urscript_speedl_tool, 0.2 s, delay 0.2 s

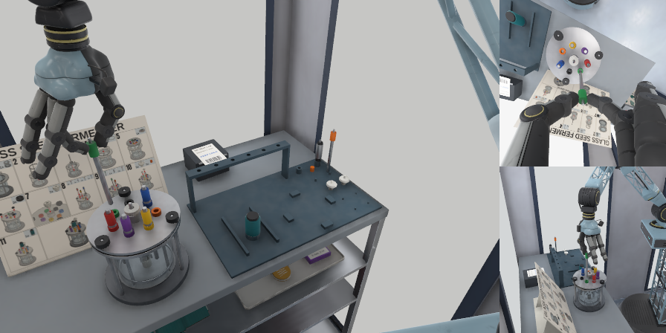R -301 325 546, -10 100 1, -65 -5 -76, 12, tips 0 -19 175, 30 103 173, 0 16 177, -30 99 175. Camera 690, -1 58 82, 100 1 0

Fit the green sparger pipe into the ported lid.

speedl(in_tool([0.000, 0.002, 0.008, 0.00, 0.00, 0.00]), a=5)
rq_move(255)
set_thumb([0.000, 0.000, 0.000])
set_index([0.000, 0.000, 0.000])
set_middle([0.000, 0.000, 0.000])
set_ring([0.000, 0.000, 0.000])
